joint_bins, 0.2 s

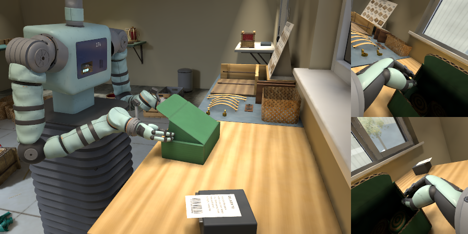R joints 1 14 -38 121 -35 -66 156, 450 -99 890, 81 51 -27, 54 -84 1, 2, tips 14 30 104, 19 45 106, 4 45 106. L joints 0 14 -36 123 -34 -64 154, 448 111 892, 81 -51 -27, -53 -84 -1, 2, tips 13 -33 104, 19 -48 107, 3 -47 105. Torso joints 246. Base. Camera 779 -897 1279, -34 87 -35, 93 35 -2

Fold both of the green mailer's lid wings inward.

128 128 128 128 128 128 128 0 129 128 128 128 129 129 128 128 128 128 128 128 128 128 128 128 0 128 128 128 128 128 128 128 128 128 128 128 128 128
